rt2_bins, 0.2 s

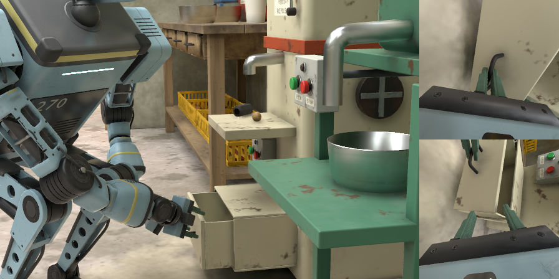R 320 328 223, 2 87 -49, 2 49 87, 60. L 192 432 147, 59 58 -57, 40 41 82, 9. Camera 1342 -1026 827, -57 80 -20, 82 58 -2

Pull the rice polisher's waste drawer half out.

0 128 129 127 128 128 128 116 127 127 128 128 128 128 254
